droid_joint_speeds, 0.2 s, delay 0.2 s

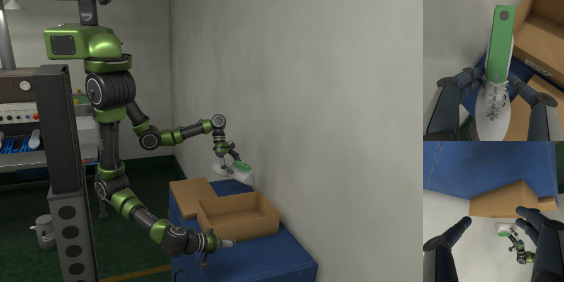R joints 59 -14 99 -108 61 -23, 419 -375 1030, 61 60 -52, -75 65 -13, 78, tips 0 -48 146, 12 47 147, -12 47 146. L joints -9 21 87 36 -106 39, 638 41 1100, 50 -26 -82, -79 -54 -31, 39, tips 0 32 144, 12 -22 146, -12 -26 147. Torso joints 835. Camera 74 -1264 1803, 30 88 -37, 95 -31 2

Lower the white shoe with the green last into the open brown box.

[0.00, 0.00, 0.00, 0.00, 0.00, 0.00, 0.38, 0.000, 0.000, 0.000, 0.000, 0.000, 0.000, 0.000, 0.000, 0.000, -0.36, -0.02, 0.04, -0.14, 0.52, 0.91, 0.81, 0.000, 0.000, 0.000, 0.000, 0.000, 0.000, 0.000, 0.000, 0.000, 0.000]
